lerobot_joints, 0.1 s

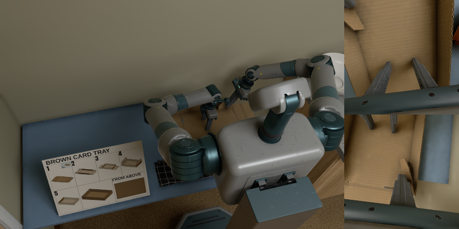R joints 74 35 -117 76 -72 38 -61, 626 -192 37, 0 38 -93, 100 1 0, 0. L joints 58 7 -94 77 60 -76 -15, 548 -41 15, 0 0 -100, -100 -1 0, 56. Torso joints 889. Base. Camera -386 438 1550, 55 -17 -82, -24 -97 4
{"right_j1.pos": 73.7, "right_j2.pos": 34.8, "right_j3.pos": -116.7, "right_j4.pos": 76.4, "right_j5.pos": -72.0, "right_j6.pos": 38.1, "right_j7.pos": -60.8, "right_grip.pos": 0, "left_j1.pos": 57.6, "left_j2.pos": 7.4, "left_j3.pos": -93.8, "left_j4.pos": 76.8, "left_j5.pos": 59.6, "left_j6.pos": -76.0, "left_j7.pos": -15.1, "left_grip.pos": 44, "t1.pos": 889.3, "forward.pos": 0.0, "left.pos": 0.0, "turn_left.pos": 0.0}

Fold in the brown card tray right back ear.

{"right_j1.pos": 73.8, "right_j2.pos": 34.9, "right_j3.pos": -116.9, "right_j4.pos": 76.7, "right_j5.pos": -72.0, "right_j6.pos": 37.9, "right_j7.pos": -60.7, "right_grip.pos": 0, "left_j1.pos": 57.1, "left_j2.pos": 7.1, "left_j3.pos": -94.1, "left_j4.pos": 75.6, "left_j5.pos": 59.3, "left_j6.pos": -75.4, "left_j7.pos": -15.6, "left_grip.pos": 44, "t1.pos": 888.8, "forward.pos": 0.0, "left.pos": 0.0, "turn_left.pos": 0.0}
